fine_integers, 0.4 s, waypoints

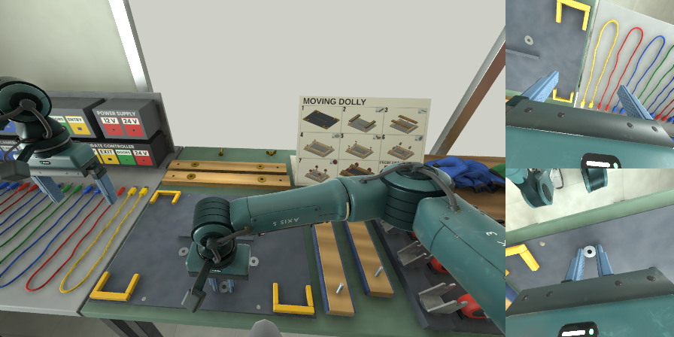R 325 76 12, 0 0 -100, 2 100 0, 22. L 422 382 164, 0 0 -100, 0 100 0, 110. Base. Camera 116 4 481, 80 4 -60, 5 -100 0
32527,7639,1211,277,31380,3,2187,42209,38159,16419,-27,31411,-3,11000,0,0,0

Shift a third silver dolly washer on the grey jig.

32527,7652,1710,281,31380,16,39,42212,38159,16415,-26,31411,-3,11000,-6,8,0
